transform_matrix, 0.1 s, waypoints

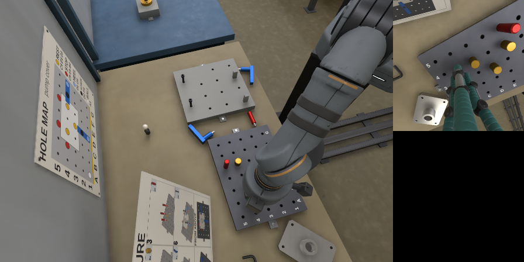R 638 15 920, 0 0 -100, -35 -94 0, 14. Base. Camera 839 6 1606, -34 -33 -88, -64 77 -4
matrix: 0.938 -0.345 -0.001 0.638 -0.345 -0.938 0.002 0.015 -0.002 -0.001 -1.000 0.920; gripper: 0.014
base: 0.000 0.000 0.000

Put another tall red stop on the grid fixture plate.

matrix: 0.941 -0.339 0.003 0.638 -0.339 -0.941 0.006 0.015 0.001 -0.007 -1.000 0.919; gripper: 0.000
